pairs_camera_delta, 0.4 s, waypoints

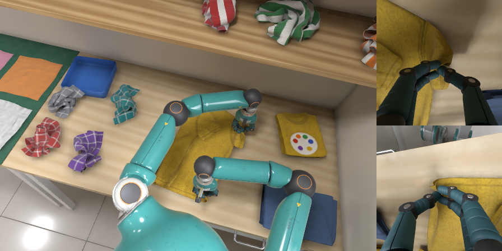R 68 270 1043, 6 58 81, -95 -22 23, 0, tips 0 -4 142, 12 5 144, -12 5 144. L 243 20 1200, 0 53 85, 94 28 -17, 0, tips 0 5 142, 12 -5 144, -12 -7 144. Base. Camera 1842, 6 -53 -84

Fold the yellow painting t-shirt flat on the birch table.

R: position x=-6 y=-6 z=-5 rotation rx=-1.0 ry=+2.1 rz=-1.4 thumb thumb_x=+0 thumb_y=+21 thumb_z=-13 index index_x=+0 index_y=-17 index_z=-8 middle middle_x=+0 middle_y=-17 middle_z=-8 | L: position x=-15 y=-16 z=-15 rotation rx=-0.3 ry=+2.9 rz=-2.3 thumb thumb_x=+0 thumb_y=-21 thumb_z=-13 index index_x=+0 index_y=+16 index_z=-8 middle middle_x=+0 middle_y=+18 middle_z=-9 | base forward=+0 left=+0 turn_left=+0.0
